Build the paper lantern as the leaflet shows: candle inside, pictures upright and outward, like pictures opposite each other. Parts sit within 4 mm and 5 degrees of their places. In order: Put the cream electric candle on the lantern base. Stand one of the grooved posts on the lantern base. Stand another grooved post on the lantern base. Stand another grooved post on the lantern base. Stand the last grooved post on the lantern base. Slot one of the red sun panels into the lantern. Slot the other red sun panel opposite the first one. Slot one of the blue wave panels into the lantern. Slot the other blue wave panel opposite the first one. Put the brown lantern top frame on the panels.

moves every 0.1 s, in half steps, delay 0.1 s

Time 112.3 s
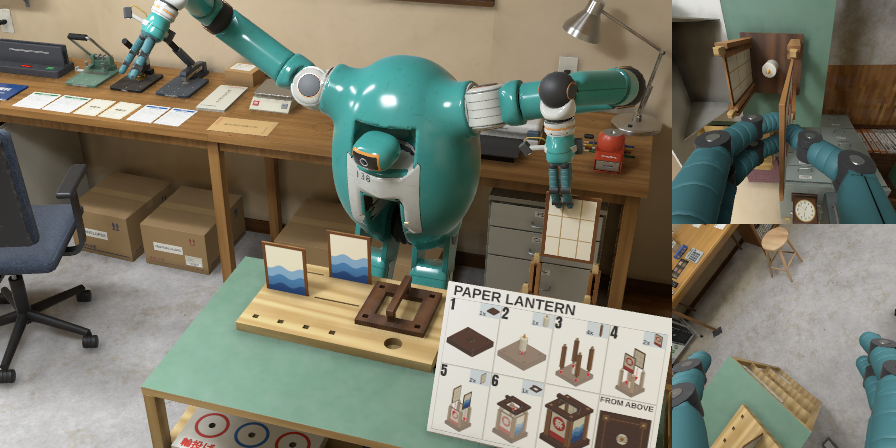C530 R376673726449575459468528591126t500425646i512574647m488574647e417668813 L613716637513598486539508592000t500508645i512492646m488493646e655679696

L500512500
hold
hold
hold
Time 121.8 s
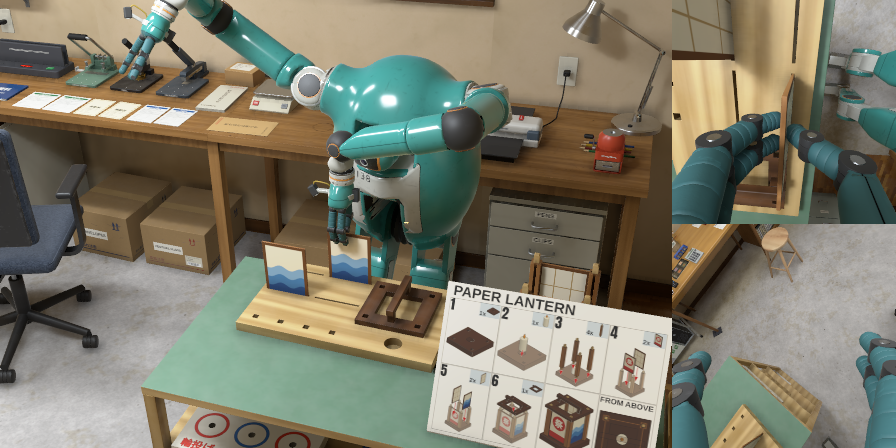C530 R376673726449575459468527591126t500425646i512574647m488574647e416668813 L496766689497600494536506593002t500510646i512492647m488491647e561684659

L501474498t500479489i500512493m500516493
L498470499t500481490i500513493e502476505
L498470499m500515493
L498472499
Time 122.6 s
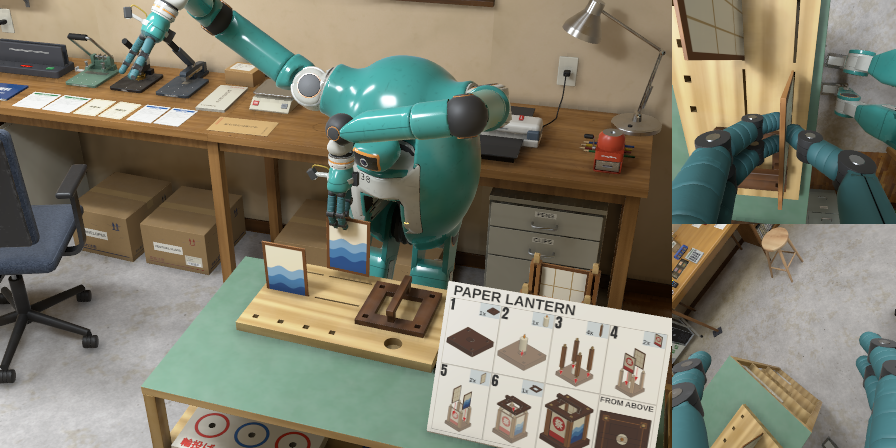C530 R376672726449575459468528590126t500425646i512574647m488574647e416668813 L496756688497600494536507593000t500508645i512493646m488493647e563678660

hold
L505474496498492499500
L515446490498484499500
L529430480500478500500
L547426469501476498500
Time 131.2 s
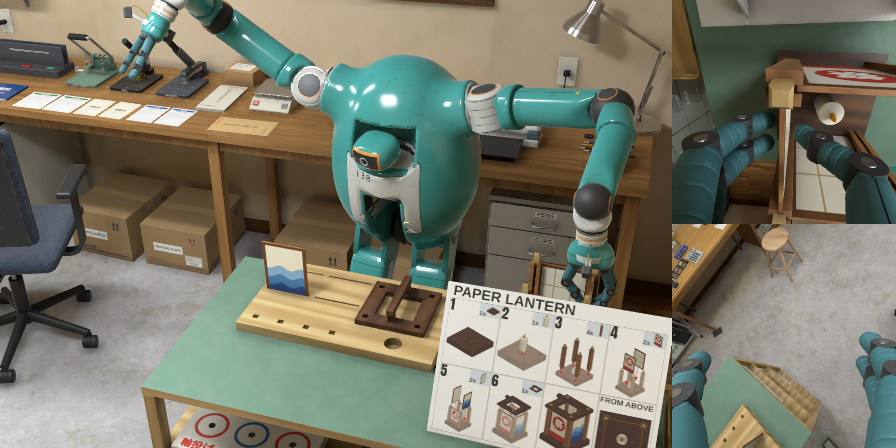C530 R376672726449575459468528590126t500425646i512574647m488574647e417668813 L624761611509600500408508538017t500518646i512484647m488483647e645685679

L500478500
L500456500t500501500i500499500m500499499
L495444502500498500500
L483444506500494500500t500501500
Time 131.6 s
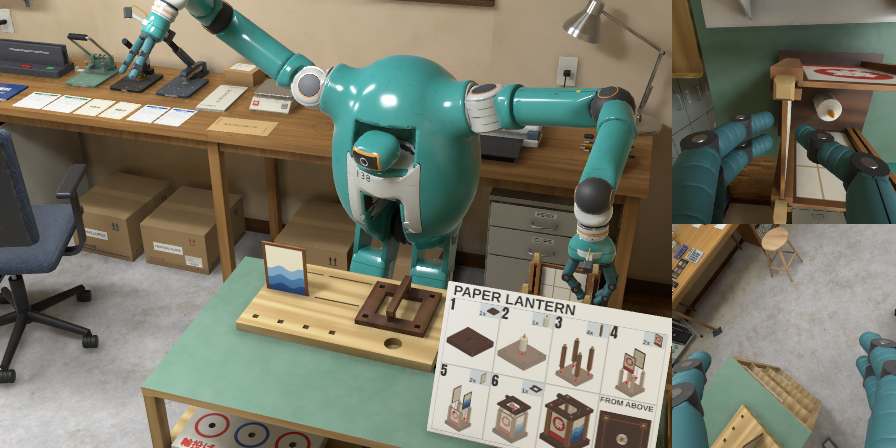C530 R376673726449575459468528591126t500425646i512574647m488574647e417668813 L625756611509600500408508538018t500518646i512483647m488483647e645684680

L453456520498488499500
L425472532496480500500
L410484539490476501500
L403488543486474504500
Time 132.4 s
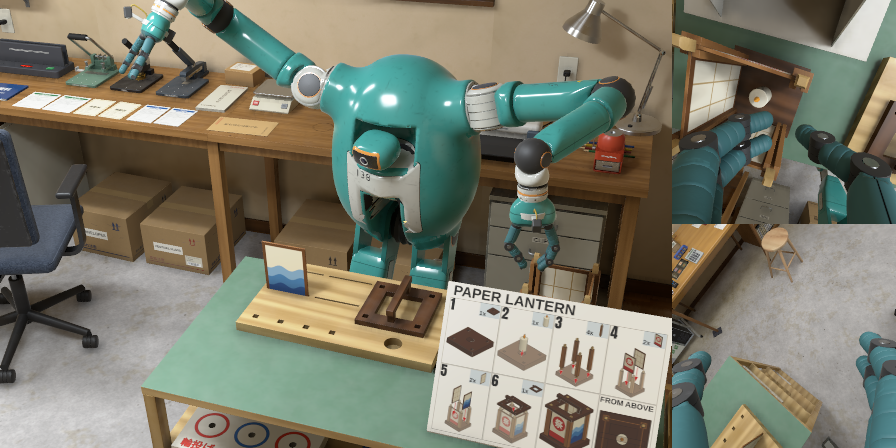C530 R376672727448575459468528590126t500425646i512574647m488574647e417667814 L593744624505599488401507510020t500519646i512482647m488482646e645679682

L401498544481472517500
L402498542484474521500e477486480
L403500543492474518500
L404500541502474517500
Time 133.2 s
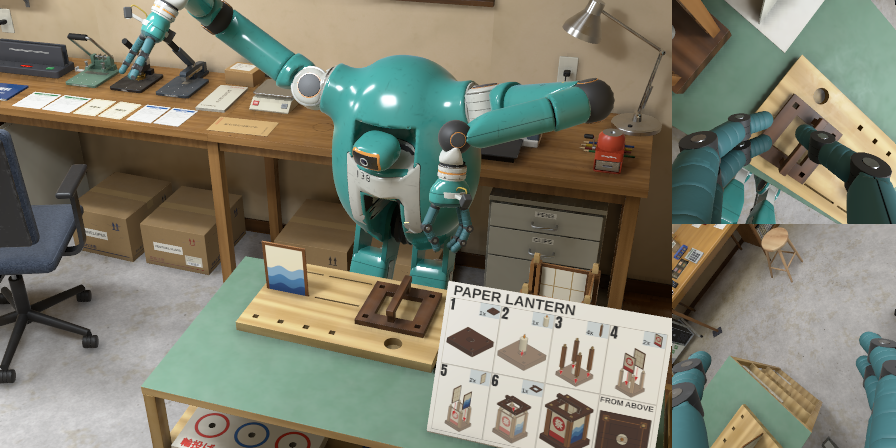C530 R376673726448575459468527591126t500425646i512574647m488574647e416668813 L550744642490596475406483470020t500519646i512482647m488482646e628675669

L403506540507474516500e420490467
Re504496502 L403504540507472516500
L404506538513472509500
L405506537518474505500
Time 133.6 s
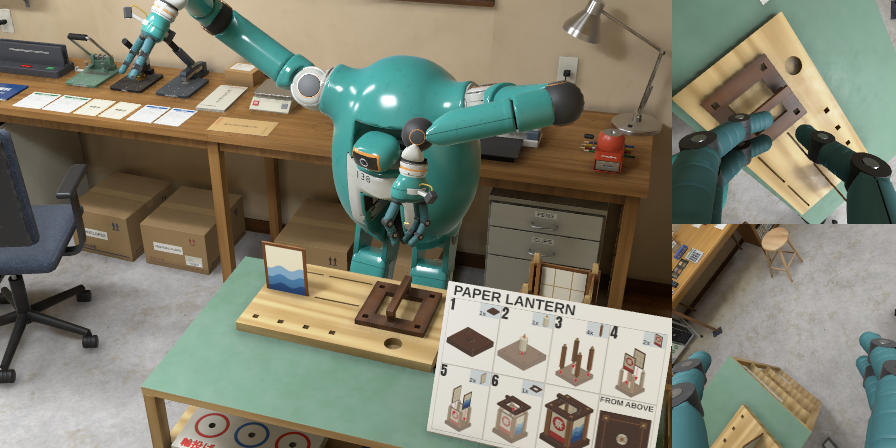C530 R376673726449575459468527591126t500425646i512574647m488574647e417668813 L528745652484596478417475450020t500519646i512482647m488482646e609673661

L406508538521474500500
L407508536521474495500
L407508536521474491500
L407508536522474489500e383510509
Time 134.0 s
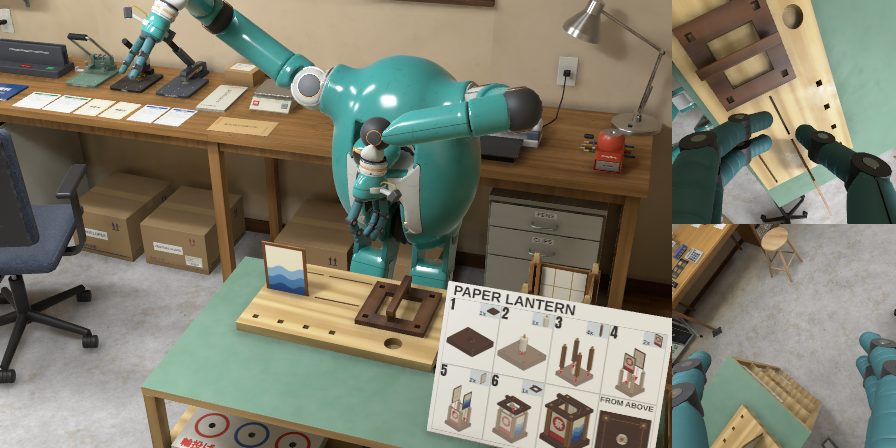C530 R376673726448575459468527591126t500425646i512574647m488574647e417668813 L507747660488599489429484432020t500519646i512482647m488482646e587674657

L407510536520472488500
L406510538517472486500
L405512539513472489500
L406512538509472491500
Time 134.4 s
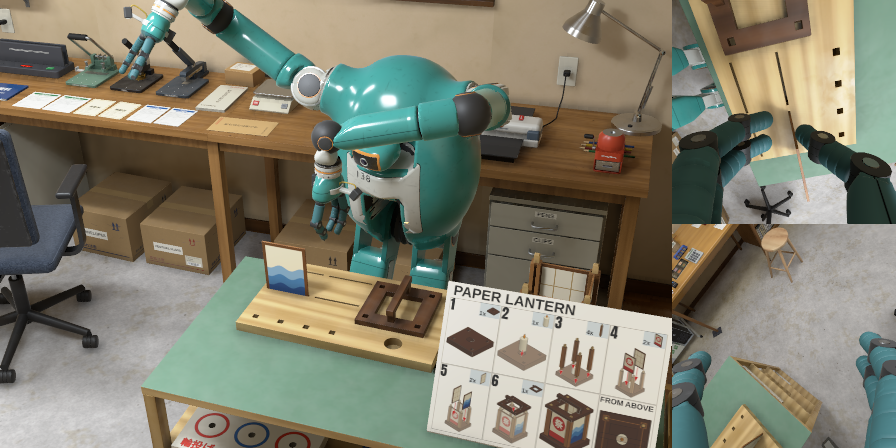C530 R376673726448575459468527591126t500425646i512574647m488574647e417668813 L487749668499600503444502417020t500519646i512482647m488482646e561678661

L415514533506474494500
L430514528503478495500
L455520516501486498500
L480526507500492500500
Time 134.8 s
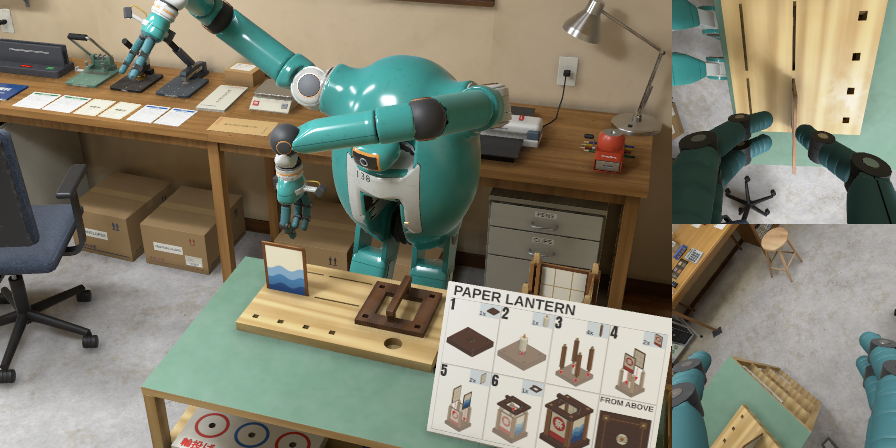C530 R376673726448575459468527591126t500425646i512574647m488574647e417668813 L468752676504600509461510408020t500519646i512482647m488482646e540683670

L494520503
hold
L500500500
hold
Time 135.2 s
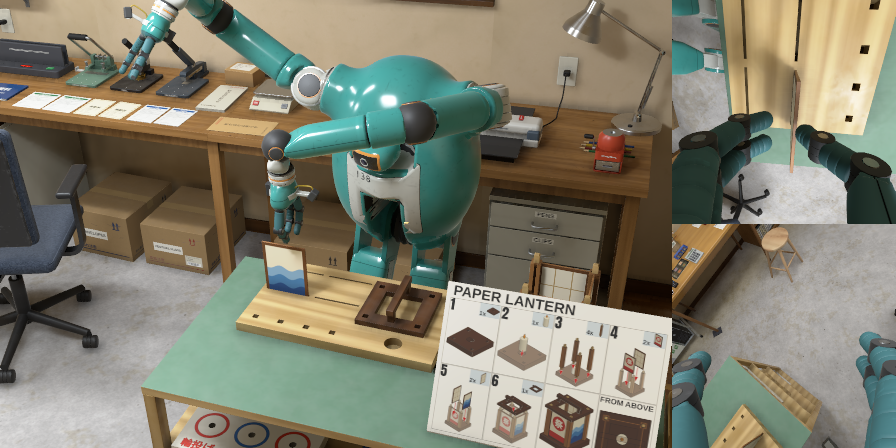C530 R376672726449575459468527591126t500425646i512574647m488574647e417668813 L466755677504600509465510407020t500519646i512482647m488482646e537686672

L499502497
L500514488504500500500
L498526483508500498500
L498536487
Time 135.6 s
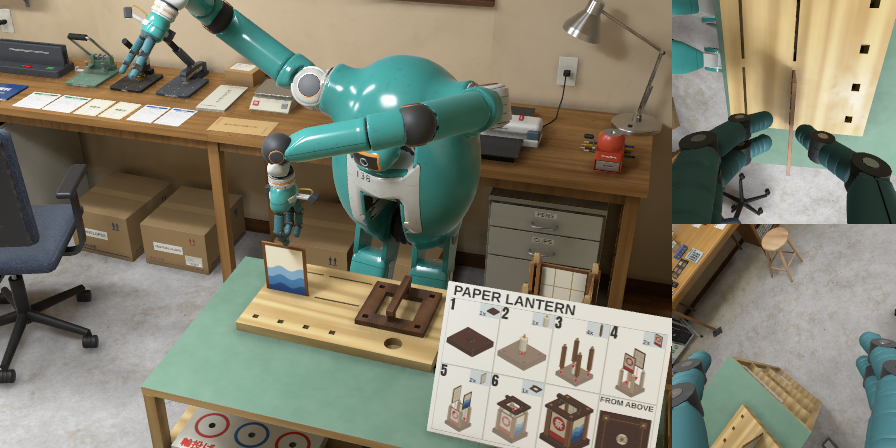C530 R376673727449575459468528590126t500425646i512574647m488574647e417668813 L466757675504599511465512407020t500519646i512482647m488482646e537687671

L498542495t500497500i500503500m500503500
L500538500t500496499i500502499m500501500
L502528501t500491497i500507498m500506499
L500514500t500498500i500501500m500501500
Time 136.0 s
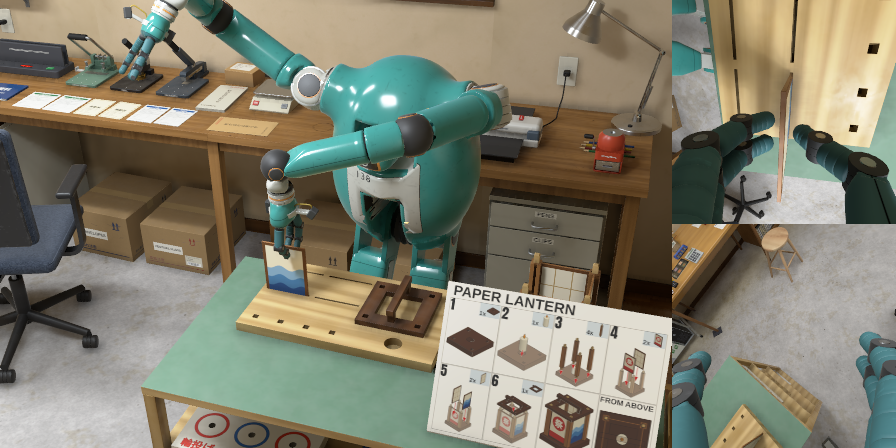C530 R376673726449575459468528590126t500425646i512574647m488574647e417668813 L465765674505599513465513407015t500516645i512484646m488483646e536693671

L500506500t500493498i500505499m500505499
Lt500503501i500498501m500499500
Lt500499501i500502501m500502501
Lt500499502i500503501m500503501
Lt500497501
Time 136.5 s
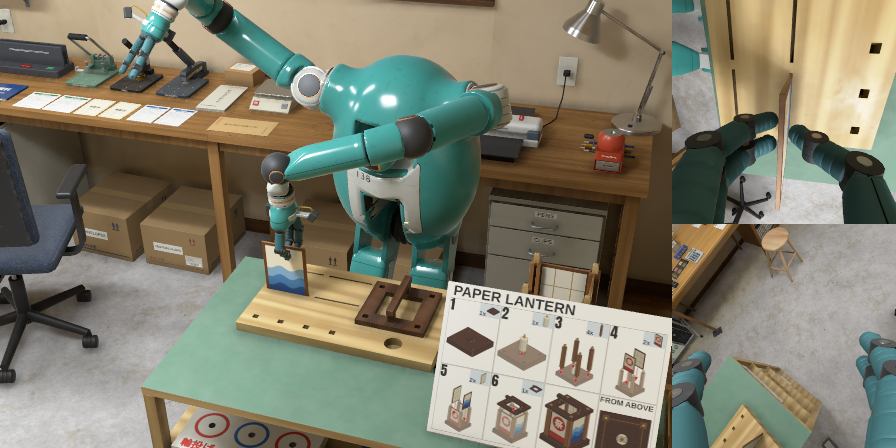C530 R376673726449575459468528590126t500425646i512574647m488574647e417668813 L465767674505599512465513407009t500513645i512487647m488486646e536694671

Lt500495500i500505500m500505500
Lt500495500i500505500m500505500
Lt500497500i500503500m500505500
Lt500496499i500503499m500503499
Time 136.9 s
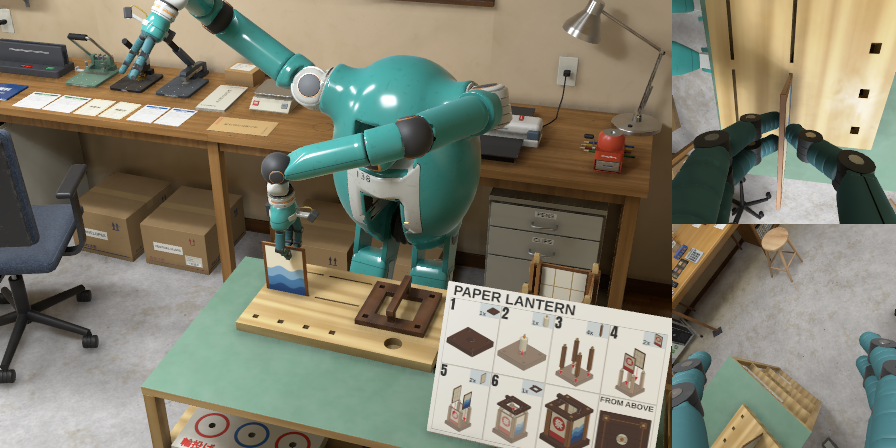C530 R376673726449575459468528590126t500425646i512574647m488574647e417668813 L465767674504599512465513407001t500509646i512491647m488491647e536694671

Lt500489494i500508496m500508496
Lt500483490i500514493m500512493
Lt500481489i500515493m500514493
Li500515493m500514493
L500492500
L500486500
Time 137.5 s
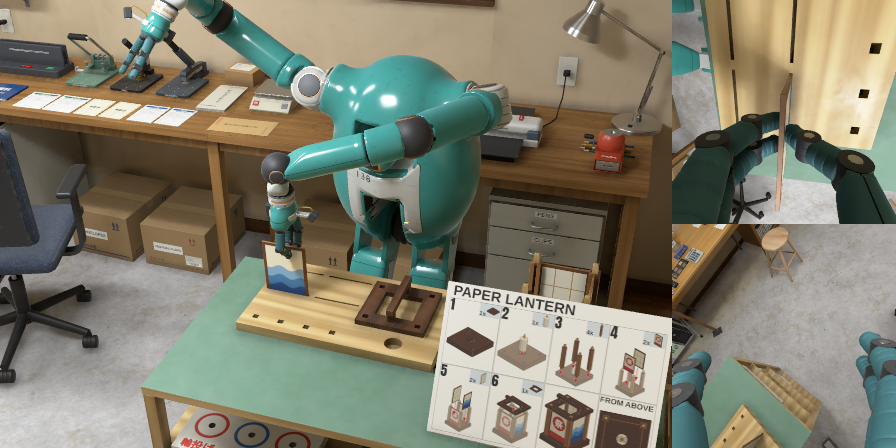C530 R376673726449575459468528591126t500425646i512574647m488574647e417668813 L465767674505599512465513407000t500507645i512492647m488492646e536694671

L498478499
L498474499
L499470497
L501470498
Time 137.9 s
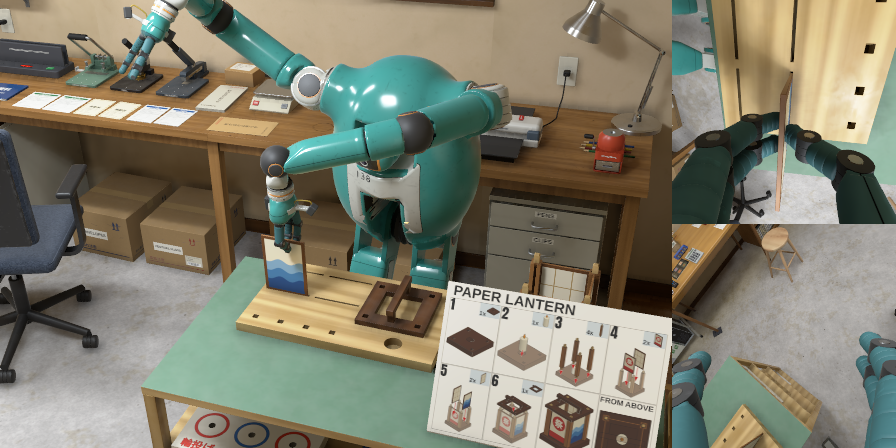C530 R376673726449575459468528590126t500425646i512574647m488574647e417668813 L465762674504599512465513407000t500507645i512492647m488492646e536692671

L500470500
L500474500
L500484500
L501494498
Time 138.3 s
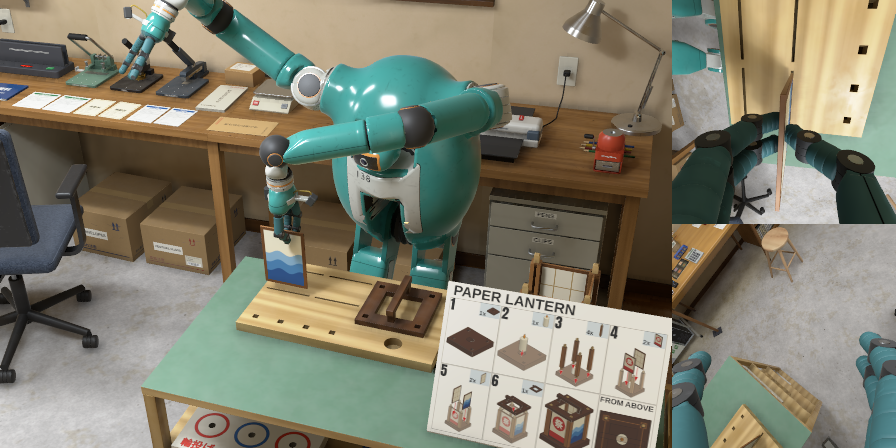C530 R376673726449575459468528590126t500425646i512574647m488574647e417668813 L465756674504599512465513407000t500507645i512492647m488492646e537688672

hold
hold
L524492490500508500500
L552484481500518500500
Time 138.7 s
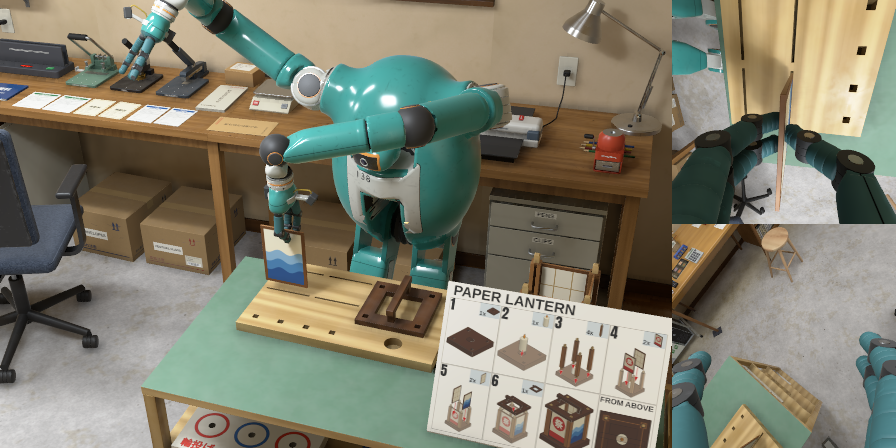C530 R376673726449575459468528591126t500425646i512574647m488574647e417668813 L466755674505599512464513408000t500507645i512492647m488492646e537688672

L574476472500526500500
L586474468500530500500
L593470464500532500500
L595466463500532500500
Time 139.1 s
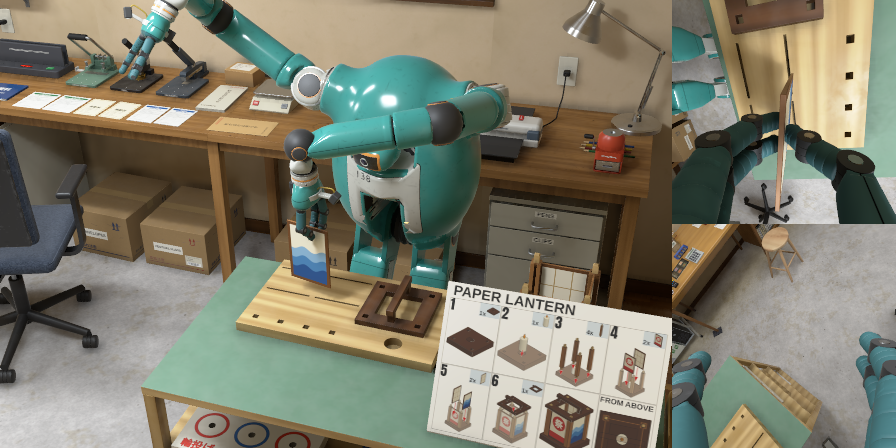C530 R376673726449575459467528590126t500425646i512574647m488574647e417668813 L483750667506599511446512416000t500507645i512492647m488492646e550683664

L597464464500534500500
L597462464501534498500e588472485
L593460464501534498500
L594458465500534500500
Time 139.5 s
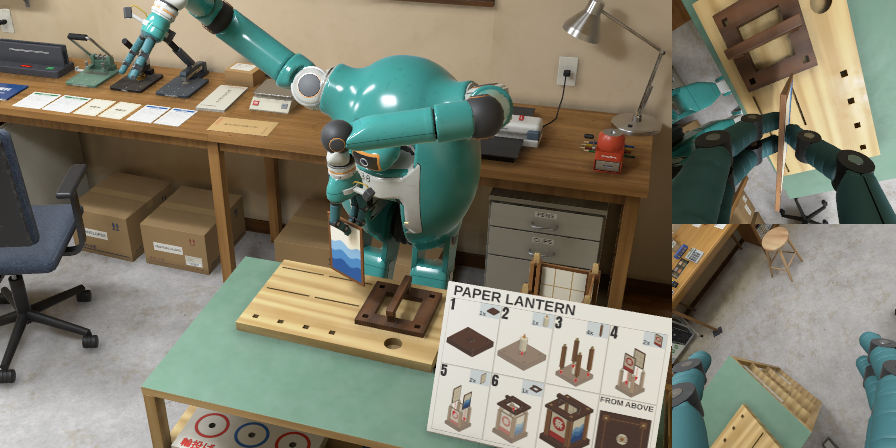C530 R376673726449575459467528590126t500425646i512574647m488574647e417668813 L504742659508599508427512433000t500507645i512492647m488492646e570677658

L594460465500532500500
L593458464500532500500
L593456464498534499500
L593458464499534497500
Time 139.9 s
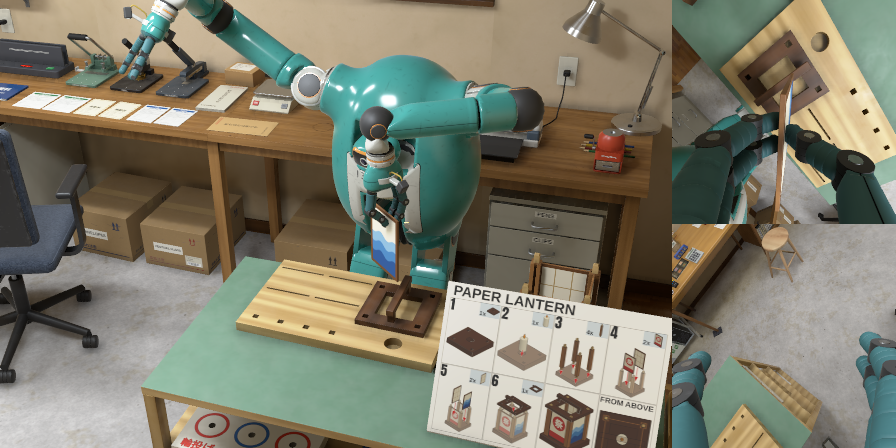C530 R376673726449575459468528590126t500425646i512574647m488574647e417668813 L524733652509599505412511453000t500507645i512492647m488492646e591674658

L593458464501534498500
L593458464500534500500
L594458462500534500500e577492526
L593460464500534500500e570492530
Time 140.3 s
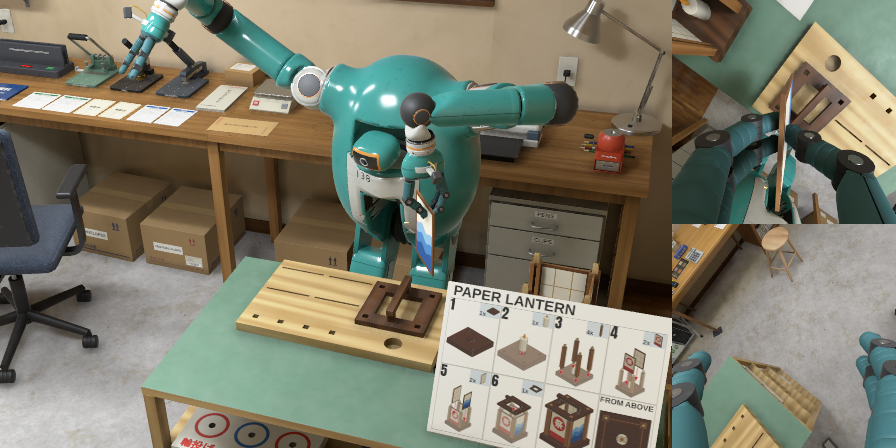C530 R376673726449575459467528590126t500425646i512574647m488574647e417668813 L545724644510599502403510477000t500507645i512492647m488492646e609673661

L593460464500534500500
L595462463500534500500
L596468462500534500500
L596470462500534500500
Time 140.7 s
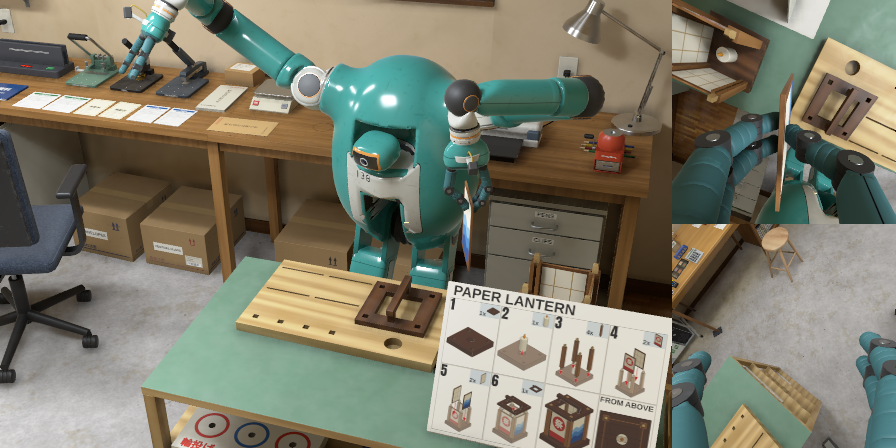C530 R376673726449575459468528590126t500425646i512574647m488574647e417668813 L566715636510600500400510502000t500507645i512492647m488492646e624672668

L596474462500532500500
L593482464500532500500
L585490467500530500500
L570498472500524500500
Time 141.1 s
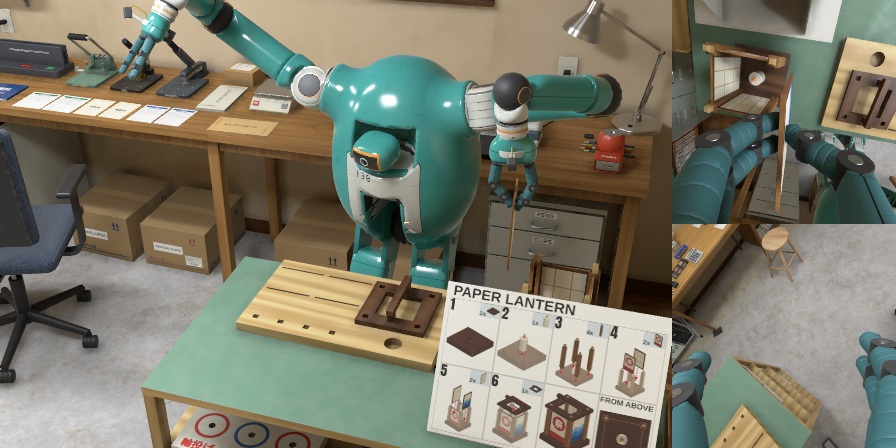C530 R376673726449575459468528590126t500425646i512574647m488574647e417668813 L587710628508600497404509526000t500507645i512492647m488492646e635674674

L546514482499516497500
L521524491498508499500
L506520497
hold
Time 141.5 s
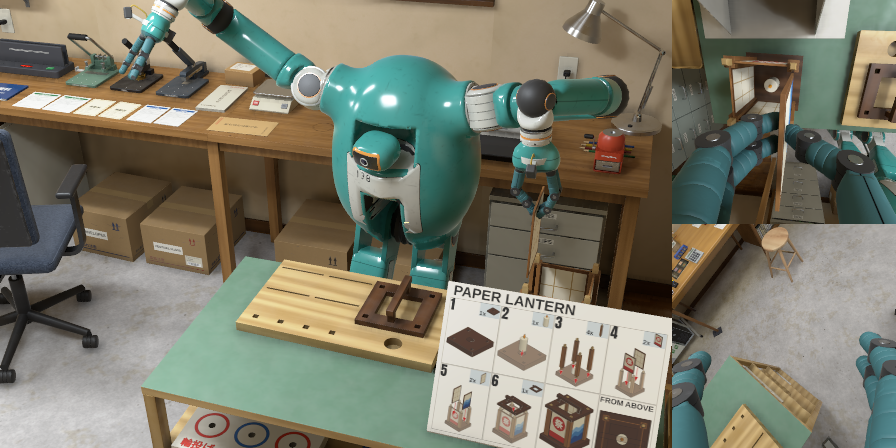C530 R376673726449575459468528590126t500425646i512574647m488574647e417668813 L596714624508600496407509536000t500507645i512492647m488492646e640676678

hold
hold
L499502497501502498500
L500508496
L499514497500502500500
